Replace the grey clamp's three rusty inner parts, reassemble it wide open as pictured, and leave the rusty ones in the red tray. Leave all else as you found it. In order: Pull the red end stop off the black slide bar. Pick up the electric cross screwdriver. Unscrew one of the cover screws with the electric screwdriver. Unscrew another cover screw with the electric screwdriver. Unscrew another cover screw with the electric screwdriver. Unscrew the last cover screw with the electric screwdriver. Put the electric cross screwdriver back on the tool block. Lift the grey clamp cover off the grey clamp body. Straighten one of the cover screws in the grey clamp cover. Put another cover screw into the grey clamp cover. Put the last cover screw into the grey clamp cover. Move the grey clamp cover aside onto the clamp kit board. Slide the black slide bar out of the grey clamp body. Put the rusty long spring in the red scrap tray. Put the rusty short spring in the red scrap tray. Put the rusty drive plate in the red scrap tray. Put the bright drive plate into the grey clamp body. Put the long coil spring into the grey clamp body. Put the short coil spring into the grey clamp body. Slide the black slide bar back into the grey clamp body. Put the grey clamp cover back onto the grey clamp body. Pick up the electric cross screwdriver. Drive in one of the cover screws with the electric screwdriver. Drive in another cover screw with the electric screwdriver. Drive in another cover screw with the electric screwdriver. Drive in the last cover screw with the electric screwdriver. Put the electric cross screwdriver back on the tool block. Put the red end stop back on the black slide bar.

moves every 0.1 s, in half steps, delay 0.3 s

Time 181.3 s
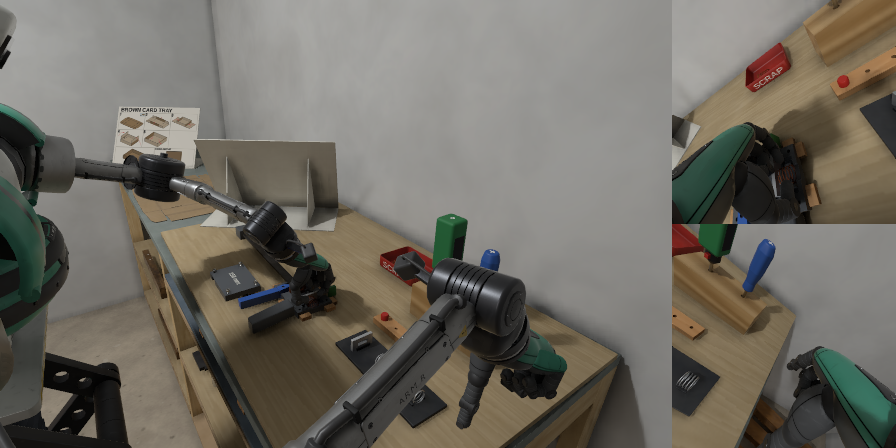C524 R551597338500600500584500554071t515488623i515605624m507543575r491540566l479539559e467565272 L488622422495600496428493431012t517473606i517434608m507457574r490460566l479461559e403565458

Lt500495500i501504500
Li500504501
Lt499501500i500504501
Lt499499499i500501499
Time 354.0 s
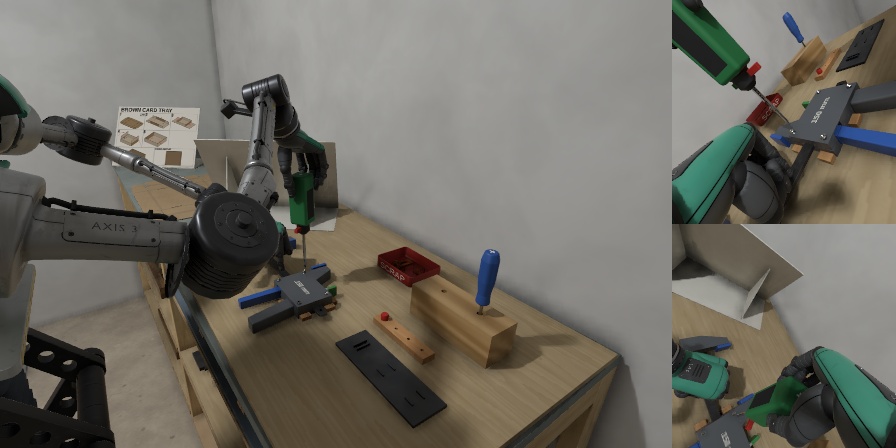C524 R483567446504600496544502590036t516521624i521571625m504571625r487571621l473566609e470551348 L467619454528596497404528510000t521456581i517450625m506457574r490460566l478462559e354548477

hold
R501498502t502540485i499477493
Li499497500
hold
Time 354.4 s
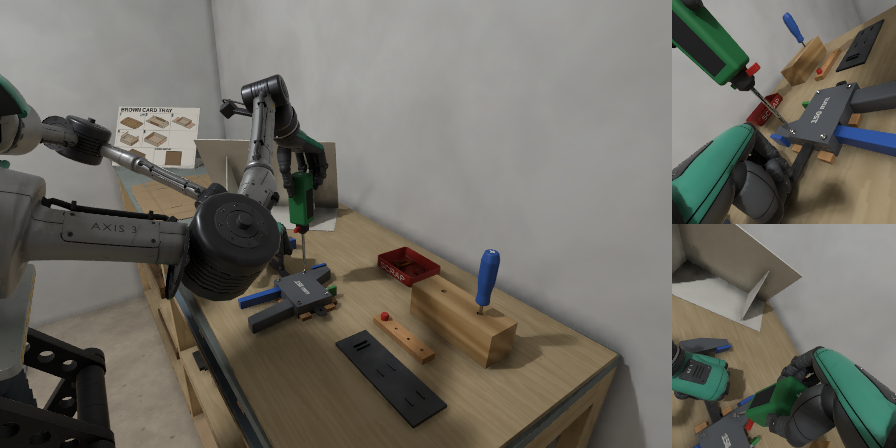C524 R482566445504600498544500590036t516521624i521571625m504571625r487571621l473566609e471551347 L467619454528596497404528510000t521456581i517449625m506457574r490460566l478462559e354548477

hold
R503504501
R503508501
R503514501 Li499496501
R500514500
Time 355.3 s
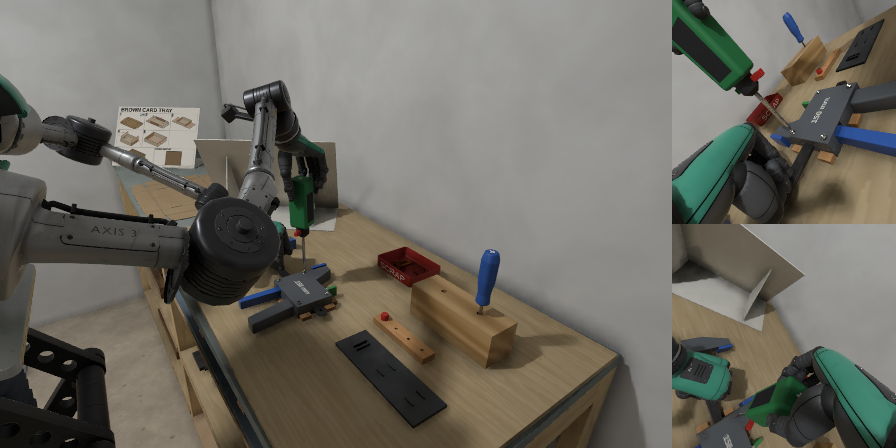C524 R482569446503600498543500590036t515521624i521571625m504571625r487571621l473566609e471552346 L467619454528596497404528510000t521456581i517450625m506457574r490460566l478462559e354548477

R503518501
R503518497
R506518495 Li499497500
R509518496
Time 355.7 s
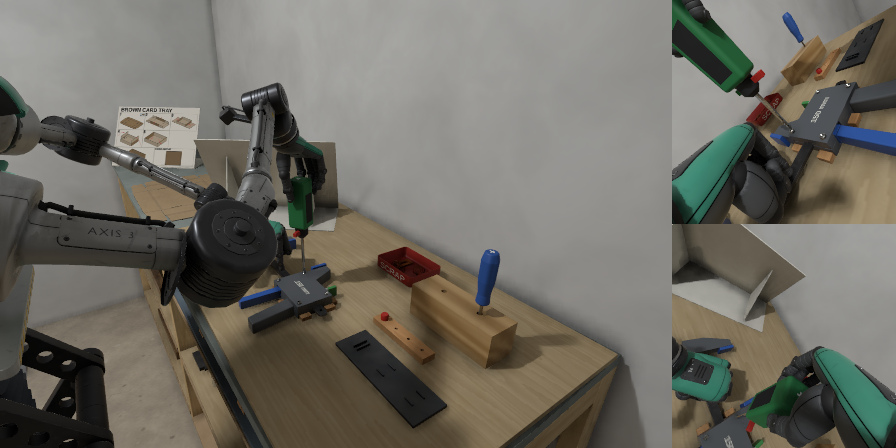C524 R482569446504600499543500590036t515521624i521571625m504571625r487571621l473566609e470553346 L466619454528596498404528510000t521456581i517448626m506457574r490460566l478462559e354548477

R510516498
R510516502
R507516506
R503516507
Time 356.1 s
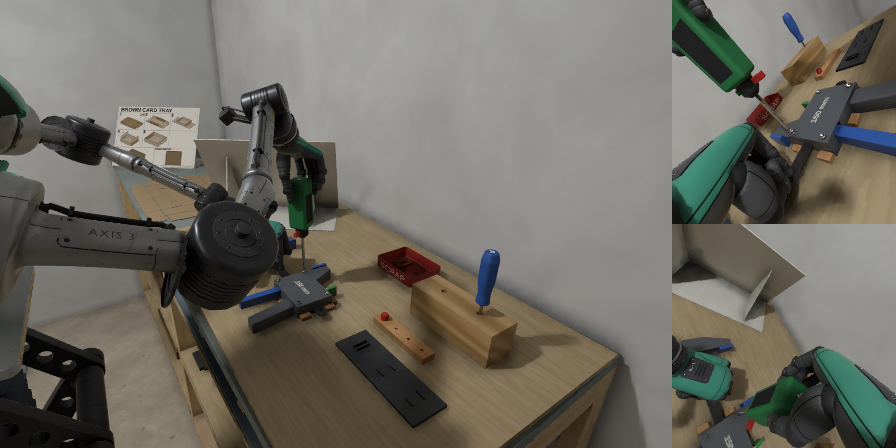C524 R482569445504600499543499590036t515521624i521571625m504571625r487571621l473566609e471553346 L467619454528596498404528510000t521456581i517449625m506457574r490460566l478462559e354548477

R500516504 Li500497500
R499516503
R502516499
R505514496
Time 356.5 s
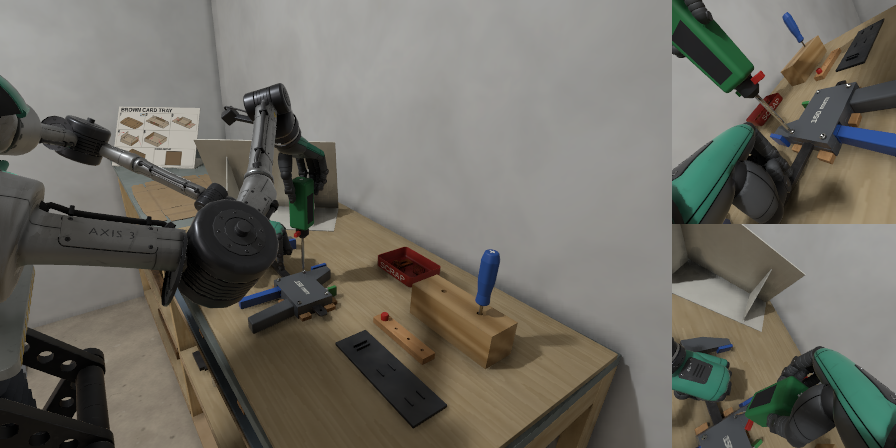C524 R483569446503600499543500590036t515521624i521571625m504571625r487571621l473566609e471553346 L467619454528596498404528510000t521456581i517449625m506457574r490460566l478462559e354548477

hold
hold
hold
hold
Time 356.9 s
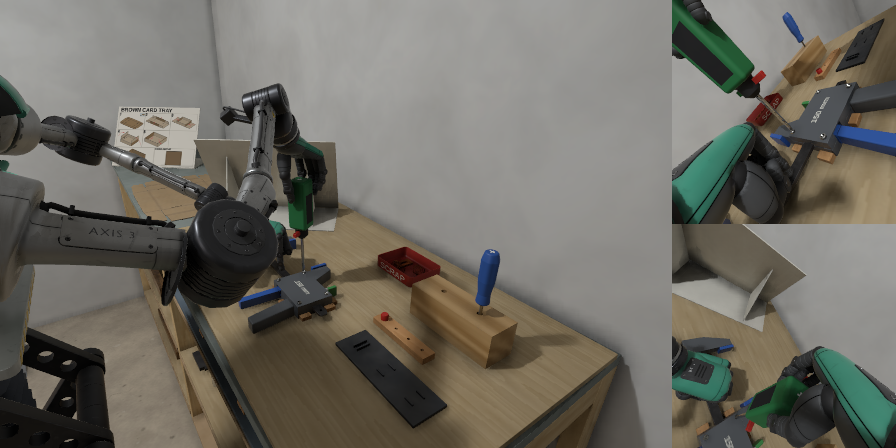C524 R482570446504600498543500590036t515521624i521571625m504571625r487571621l473566609e470553346 L467619454528596498404528510000t521456581i517449625m506457574r490460566l478462559e354548477

hold
hold
hold
hold
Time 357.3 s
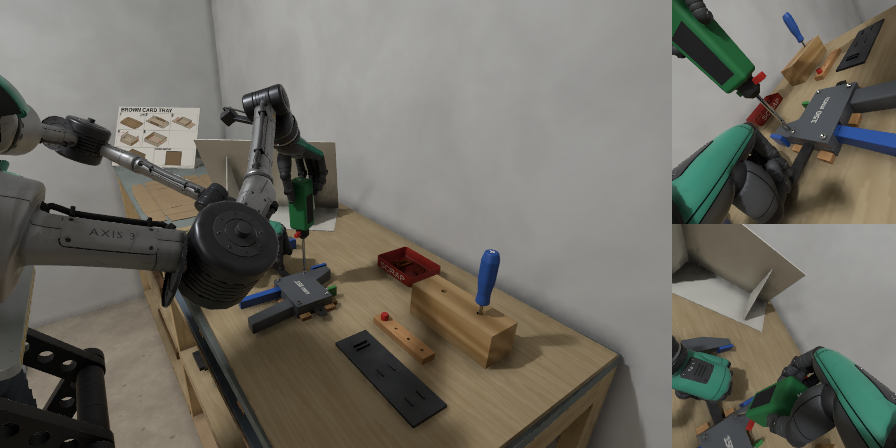C524 R482570446504600499543499590036t515521624i521571625m504571625r487571621l473566609e471553346 L467619454528596498404528510000t521456581i517449625m506457574r490460566l478462559e354548477

hold
hold
hold
hold
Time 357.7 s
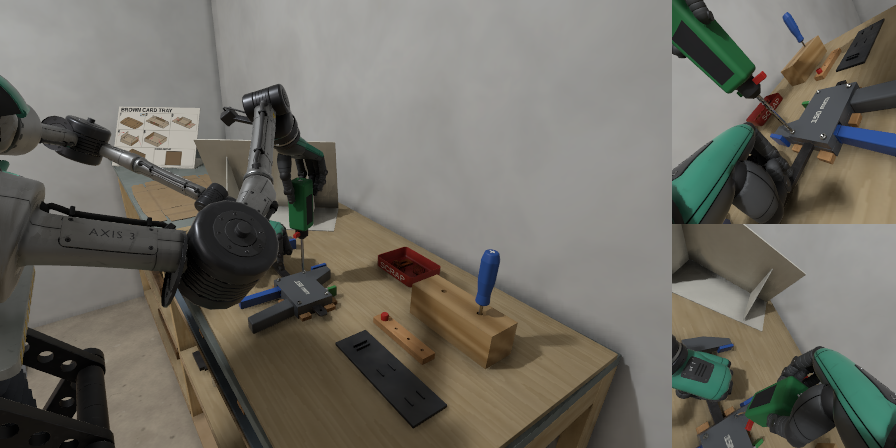C524 R482570446503600499543500590036t515521624i521571625m504571625r487571621l473566609e471553346 L467619454528596498404528510000t521456581i517449625m506457574r490460566l478462559e354548477

hold
hold
hold
hold
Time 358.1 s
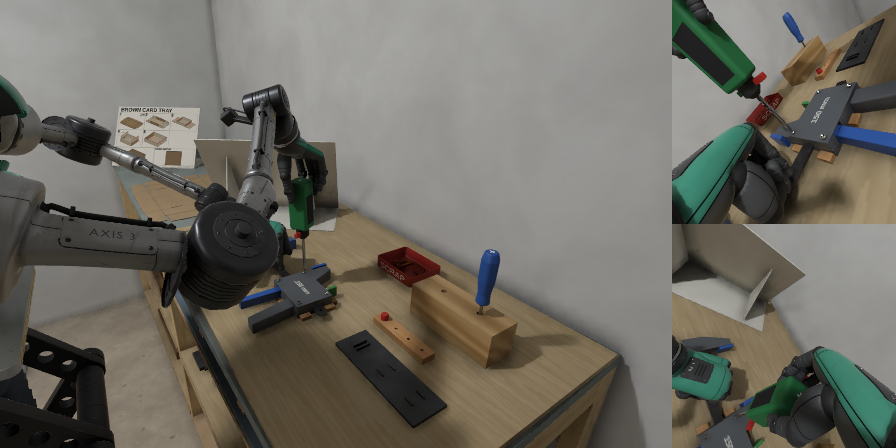C524 R482570446504600499543500590036t515521624i521571625m504571625r487571621l473566609e471553346 L467619454528596498404528510000t521456581i517449625m506457574r490460566l478462559e354548477

Li499498500
R503506501
hold
hold
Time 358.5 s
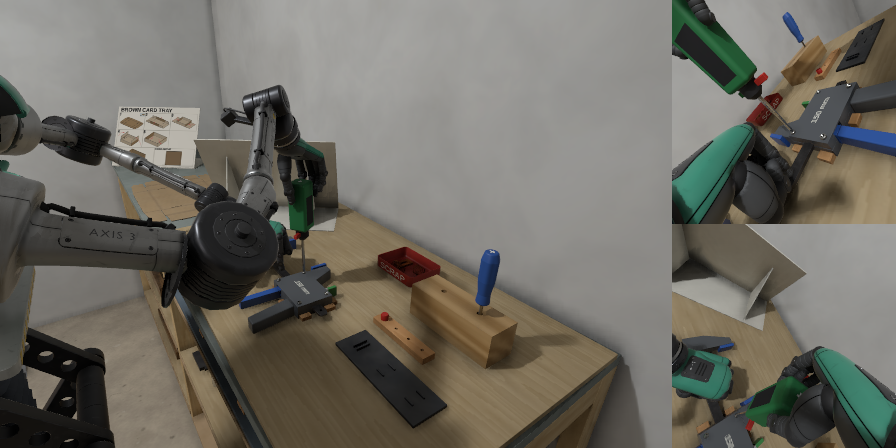C524 R482571446503600498543500590036t515521624i521571625m504572625r487571621l473566609e470553346 L467619454528596498404528510000t521456581i517449625m506457574r490460566l478462559e354548477

Li499497500
Rt506539485m500487496
hold
hold
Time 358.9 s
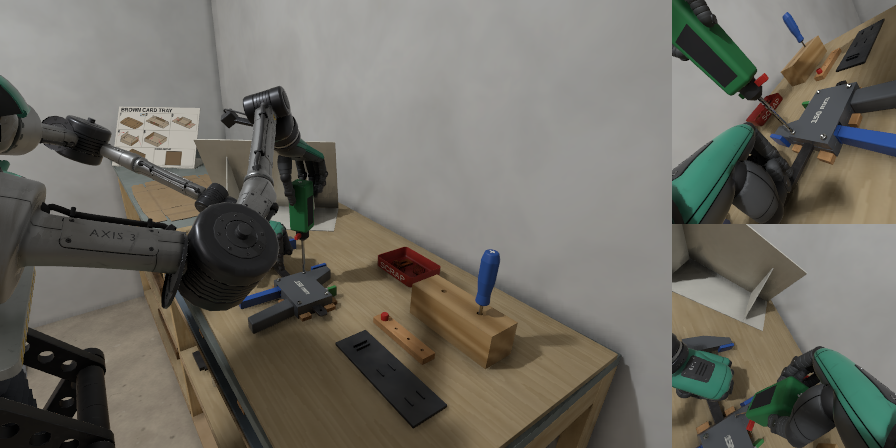C524 R482571446503600498543500590036t513521624i521571625m504572625r487571621l473566609e470554346 L467619454528596498404528510000t521456581i517450625m506457574r490460566l478462559e354548477

R503506501501502502500
hold
hold
hold
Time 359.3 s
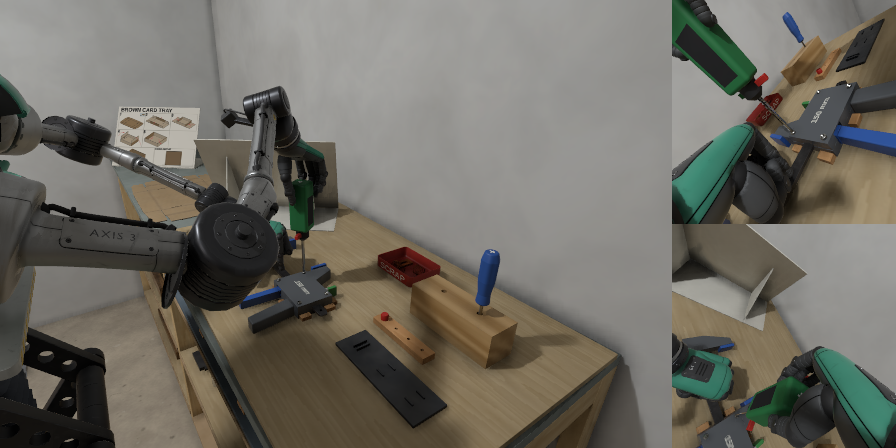C524 R482571446503600499543500590036t513521624i521571625m504572625r487572621l473566609e470554346 L467619454528596497404528510000t521456581i517450625m506457574r490460566l478462559e354548477

Li499496501
hold
Rt507540485i499478493
Li499497500
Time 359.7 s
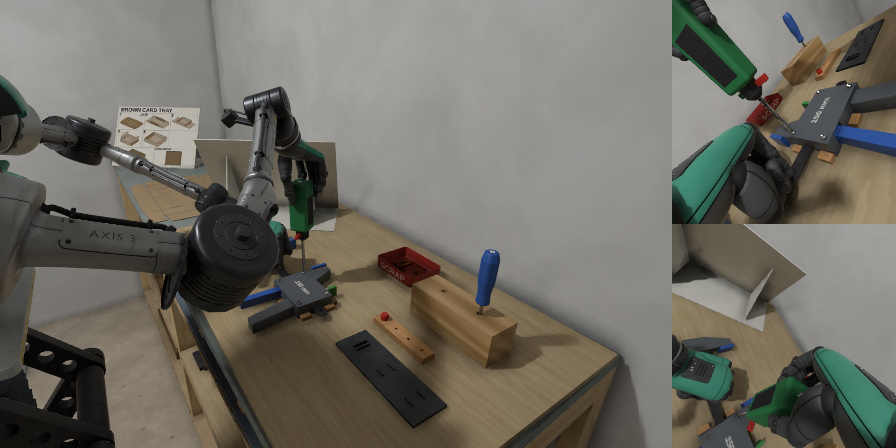C524 R482571446503600499543499590036t513521624i521571625m504572625r487572621l473566609e470554346 L467619454528596498404528510000t521456581i517450625m506457574r490460566l478462559e354548477

hold
Li500499500
hold
R503510501
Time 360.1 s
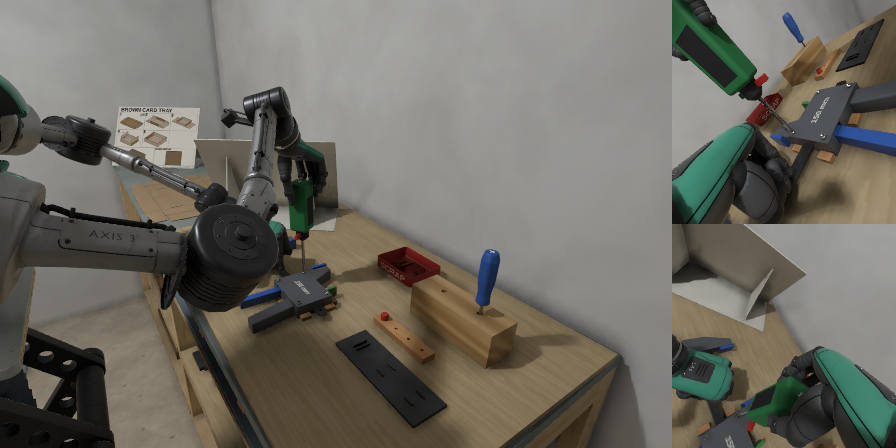C524 R482571446503600499543499590036t514521624i521571625m504572625r487572621l473566609e470554346 L467619454528596498404528510000t521456581i517449625m506457574r490460566l478462559e354548477

R503514501
Rt508540485r501496500
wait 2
Rr500494499
hold
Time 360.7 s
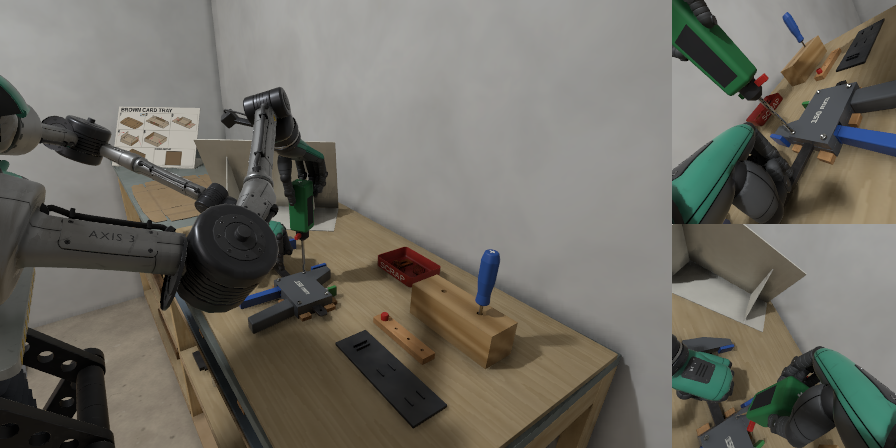C524 R482571446503600500543499590036t514521624i521571625m504572625r487572621l473566609e470554346 L467619454528596498404528510000t521456581i517450625m506457574r490460566l478462559e354548477

Rt512540485m500485496
hold
Rt514540485
R504512500498502501500 Li499498500
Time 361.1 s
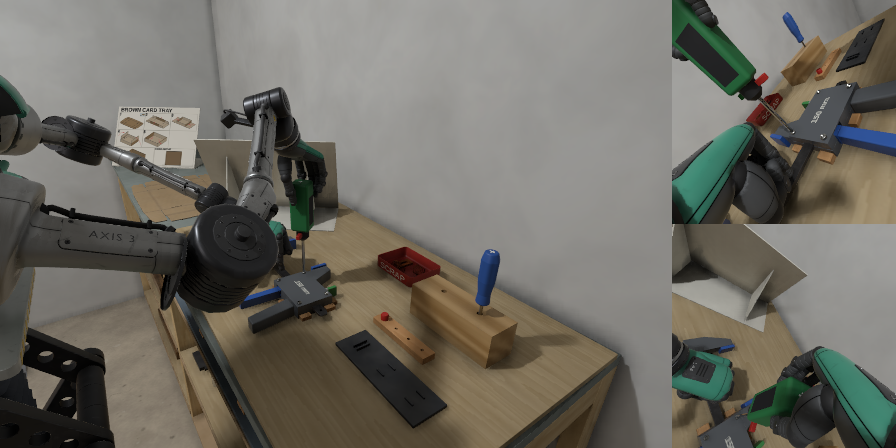C524 R482571446503600500542499591036t510521624i521570625m504573625r487573622l473566609e470554346 L467619454528596498404528510000t521456581i517450625m506457574r490460566l478462559e354548477

R504506500498494501500
R504498498498488501500
R504498498500484500500
R502498499500480500500 Li499497500
R502496499500480500500
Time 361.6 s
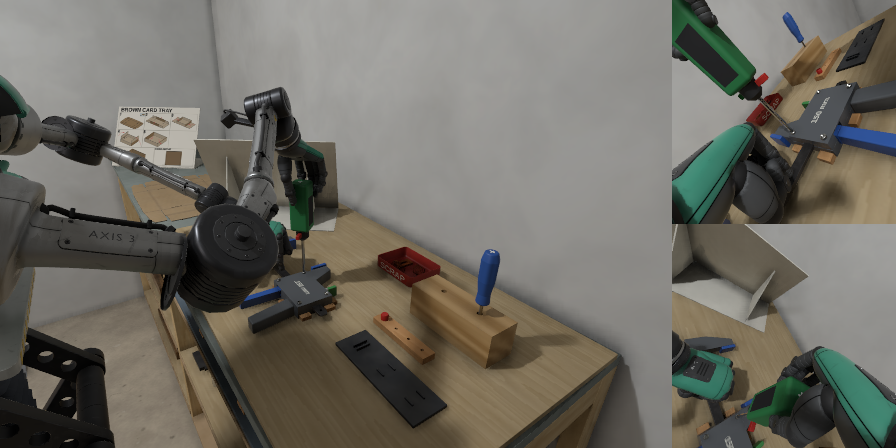C524 R482571446503600499540499592036t513521624i521570625m504572625r487572622l473566609e471554345 L467619454528596498404528510000t521456581i517450625m506457574r490460566l478462559e354548477

R502496499500480500500
R500494500500484500500t503540485i500476493m500489496r501497499
R500492500500488500500
R500490500500490500500t499539485 Li499496500
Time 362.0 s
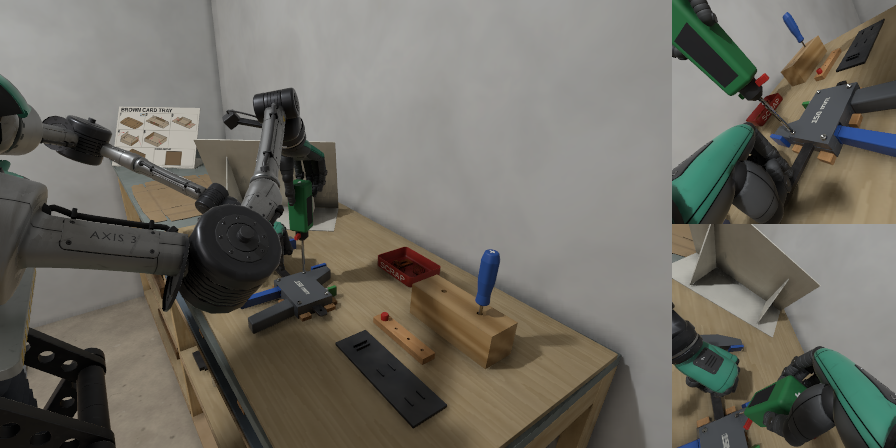C524 R482570445503600499526500597035t520521624i521571625m504570625r487568621l473566609e471553344 L467619454528596497404528510000t521456581i517450625m506457574r490460566l478462559e354548477

R500492500500488500500t498537485m501489496r500498500
R503494501500488500500t497537486i499476492
R503496501500488500500
R502498499500488500500
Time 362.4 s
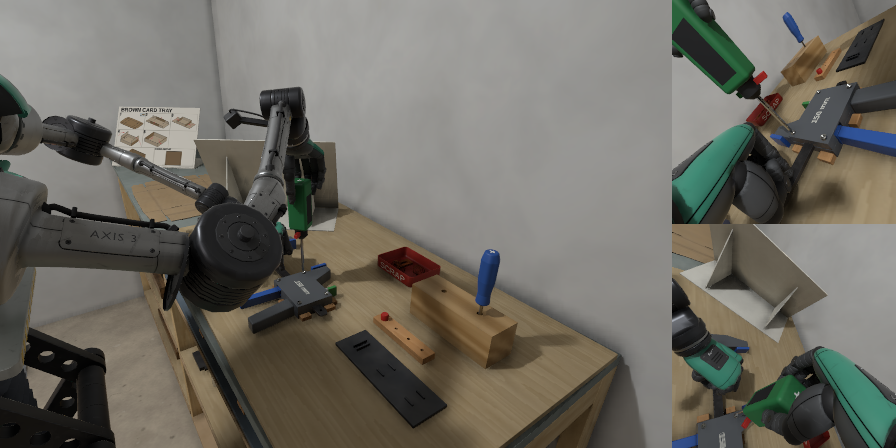C524 R482569445504600499516500599035t522521624i521572626m503570625r487567621l473566609e472553344 L467619454528596497404528510000t521456581i517450625m506457574r490460566l478462559e354548477

R500498500500490500500t498536486i499477493r501496499 Li499496501
R502498499500494500500
R501498502
hold
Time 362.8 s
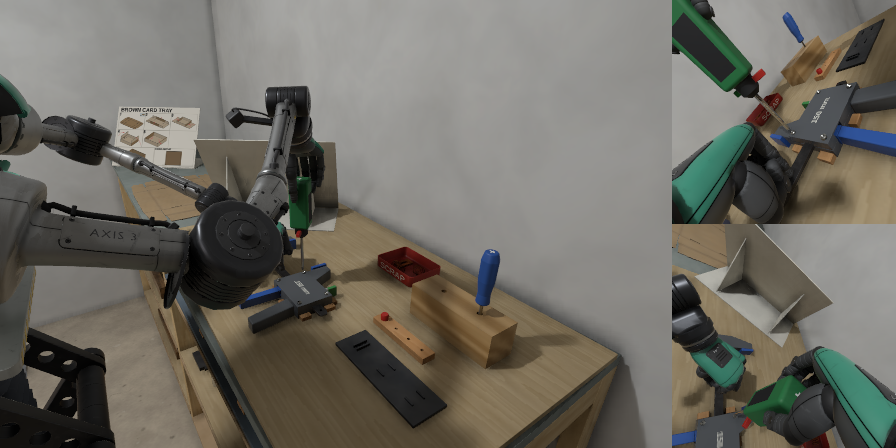C524 R482569445504600500507500600035t520521624i521572626m504571625r487568622l473566609e472552344 L467619454528596497404528510000t521456581i517450625m506457574r490460566l478462559e354548477

Rt498538486i500477493 Li499495501
R502496499
R504486498500502500500
R508476499500506500500t498537486
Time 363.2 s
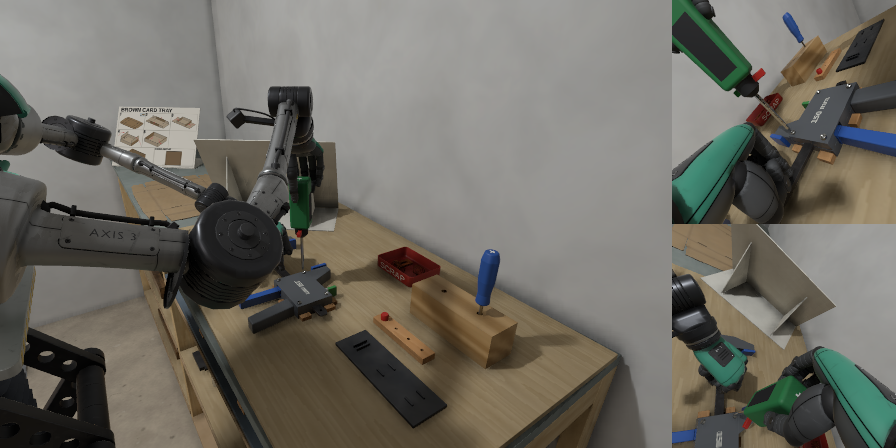C524 R482569445504600500504500600035t519521624i520572626m504571625r487568622l473566609e472552344 L467619454528596497404528510000t521456581i517449625m506457574r490460566l478462559e354548477

R514476496500514500500
R520482491500522500500 L496512502
R527486488500528500500 L498502501
R531486486498532501500 L500486500
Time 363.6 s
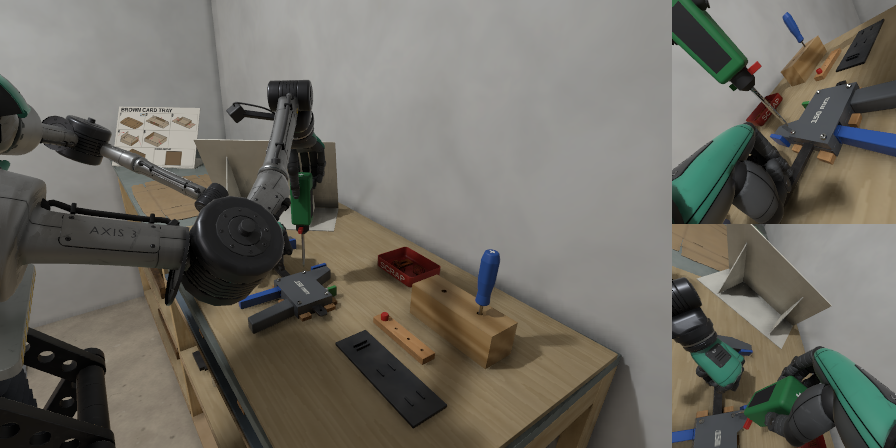C524 R483565444504600500507500600035t517521624i521572626m504571625r487569622l473566609e472551344 L467619454528596497404528510000t521456581i517449625m506457574r490460566l478462559e354548477

R529484487500534500500t498538486 L502466499
R527484486500532500500 L502452499i500501500
R525484487500530500500 L501456497i500503499
R525484487500528500500 L499468498
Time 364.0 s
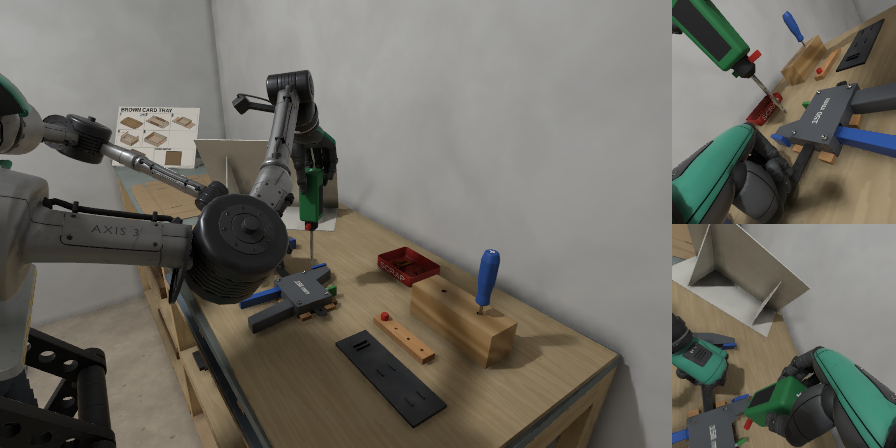C524 R489563442503600499528500596036t517521624i521572626m504571625r487569622l473566609e473550343 L467617455526596498404526510000t521456581i517449626m506457574r490460566l478462559e354548477

R519488489500524500500 L500482500
R514492492500516500500e505490498 Li500501500
R507494497499508498500
Rt501537487i500479494
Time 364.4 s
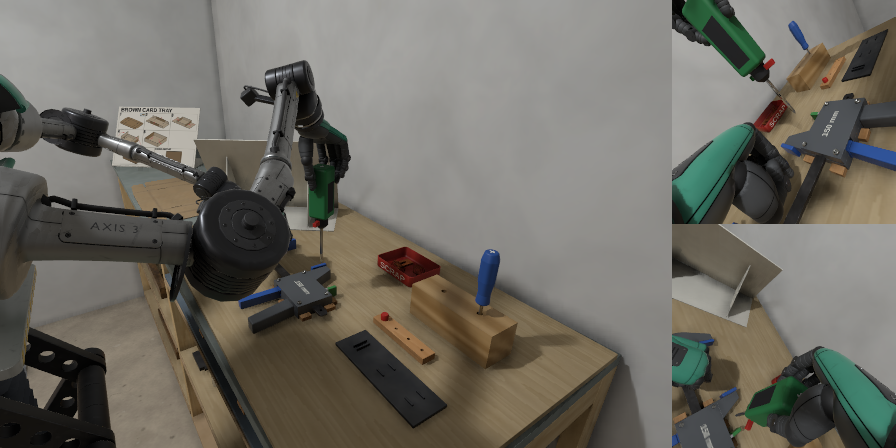C524 R494560439503600499548500588036t514521624i521571626m504572625r487570622l473566609e474549343 L467609454526596498404526510000t521456581i517452625m506457574r490460566l478462559e353544478

hold
R497498499
Li500499500
Lt499500507i499491502m500500504
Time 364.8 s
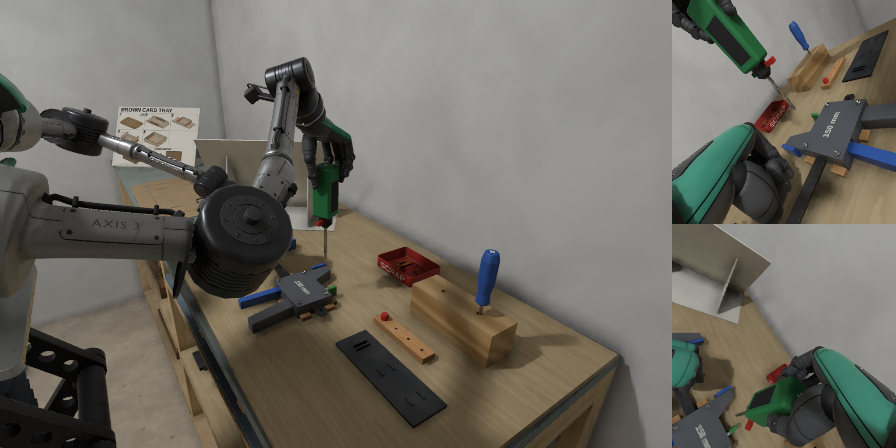C524 R496559438503600498553500585036t514521624i522571626m504572625r487570622l473566609e475547342 L467609454526597498404526510000t521456581i517452625m506457574r490460566l478462559e353544478

Lt498508529i500478505m499496522
Lt495532542i501460503m499473543
Lt495551533i506455498m500448544l500499500
Lt497544514i505469497m501449526l501499500
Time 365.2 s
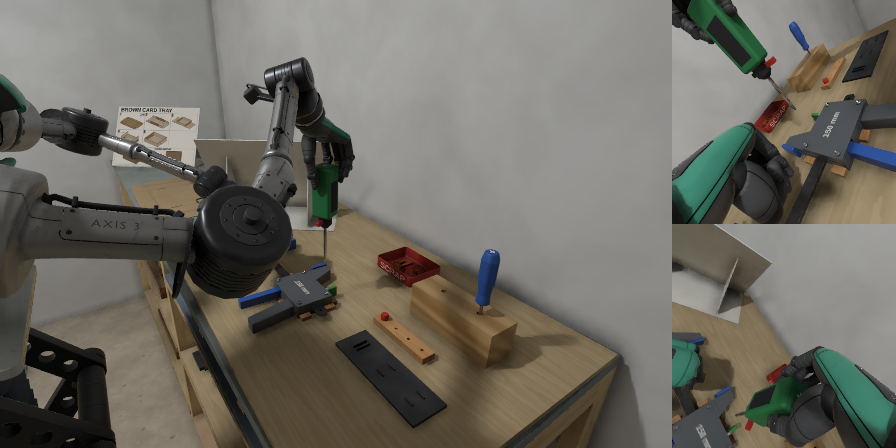C524 R496559438503600498553500585036t514520624i522571626m504572625r487570622l473566609e475547342 L467609454526597498404526510000t521456585i517447626m506457577r490460566l478462559e353544478

Li504485497m501467506
Lt499511497i503490497m501483499
hold
Rt502537487r501493498 Lm500495500
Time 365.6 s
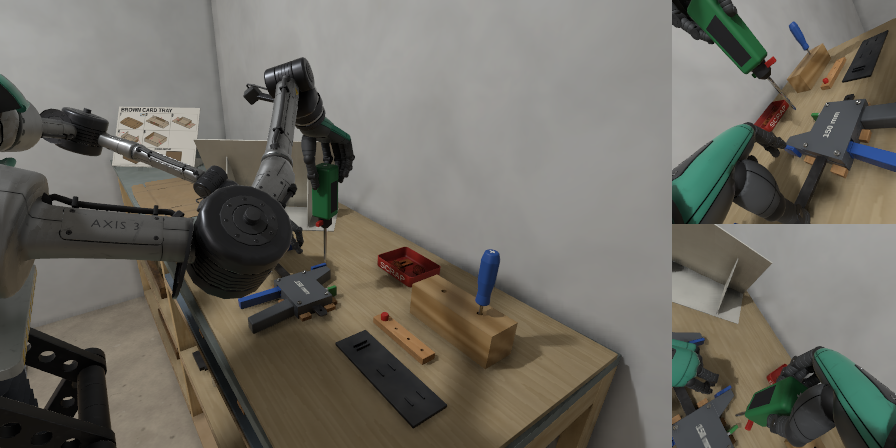C524 R496559438503600498552500585036t514520624i522571626m504572625r487570622l473566609e475547342 L467609454526597498404526510086t516505625i521401626m506406626r490460566l479461559e353544478

Lt500501500
hold
hold
hold
